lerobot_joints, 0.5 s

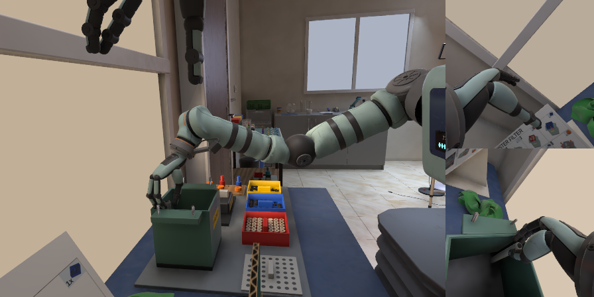R joints 64 12 -10 61 70 -93 10, 646 -51 161, -2 9 -100, 72 69 4, 17, tips 12 23 104, 20 51 105, 5 54 105. L joints 130 85 -98 114 -127 71 -135, 537 241 444, 34 0 -94, -94 0 -34, 81, tips 13 10 103, 18 -89 104, 3 -90 105. Torso joints 256. Base. Camera 426 501 413, 15 -96 -22, -99 -15 -4
{"right_j1.pos": 64.3, "right_j2.pos": 12.1, "right_j3.pos": -9.9, "right_j4.pos": 61.4, "right_j5.pos": 69.7, "right_j6.pos": -92.9, "right_j7.pos": 9.8, "right_grip.pos": 21, "right_thumb_x.pos": 12.2, "right_thumb_y.pos": 23.3, "right_thumb_z.pos": 104.0, "right_index_x.pos": 19.8, "right_index_y.pos": 51.3, "right_index_z.pos": 104.6, "right_middle_x.pos": 5.3, "right_middle_y.pos": 54.1, "right_middle_z.pos": 104.9, "left_j1.pos": 130.0, "left_j2.pos": 85.3, "left_j3.pos": -98.0, "left_j4.pos": 114.3, "left_j5.pos": -126.6, "left_j6.pos": 71.4, "left_j7.pos": -135.3, "left_grip.pos": 100, "left_thumb_x.pos": 12.7, "left_thumb_y.pos": 10.3, "left_thumb_z.pos": 103.3, "left_index_x.pos": 17.8, "left_index_y.pos": -89.0, "left_index_z.pos": 104.3, "left_middle_x.pos": 3.4, "left_middle_y.pos": -89.5, "left_middle_z.pos": 105.3, "t1.pos": 256.4, "forward.pos": 0.0, "left.pos": 0.0, "turn_left.pos": 0.0}

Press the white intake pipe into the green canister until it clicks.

{"right_j1.pos": 66.6, "right_j2.pos": 13.2, "right_j3.pos": -11.0, "right_j4.pos": 63.3, "right_j5.pos": 69.7, "right_j6.pos": -98.4, "right_j7.pos": 13.5, "right_grip.pos": 23, "right_thumb_x.pos": 12.2, "right_thumb_y.pos": 23.7, "right_thumb_z.pos": 103.9, "right_index_x.pos": 19.8, "right_index_y.pos": 54.4, "right_index_z.pos": 105.1, "right_middle_x.pos": 5.3, "right_middle_y.pos": 53.4, "right_middle_z.pos": 104.9, "left_j1.pos": 130.0, "left_j2.pos": 85.2, "left_j3.pos": -98.0, "left_j4.pos": 114.2, "left_j5.pos": -126.6, "left_j6.pos": 71.4, "left_j7.pos": -135.3, "left_grip.pos": 100, "left_thumb_x.pos": 12.7, "left_thumb_y.pos": 10.3, "left_thumb_z.pos": 103.3, "left_index_x.pos": 17.8, "left_index_y.pos": -89.0, "left_index_z.pos": 104.3, "left_middle_x.pos": 3.4, "left_middle_y.pos": -89.5, "left_middle_z.pos": 105.2, "t1.pos": 256.4, "forward.pos": -0.1, "left.pos": -0.1, "turn_left.pos": 0.0}
